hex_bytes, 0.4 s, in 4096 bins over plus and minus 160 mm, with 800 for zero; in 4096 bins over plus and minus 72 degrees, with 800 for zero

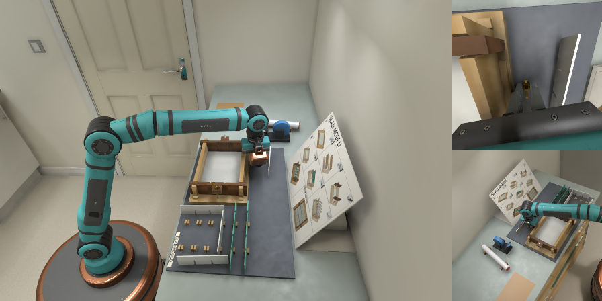R 71 813 904, 0 100 0, 100 0 8, 15. Camera 845, -4 63 77, 100 7 0

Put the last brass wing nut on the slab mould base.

84D7B247E800800800FFB
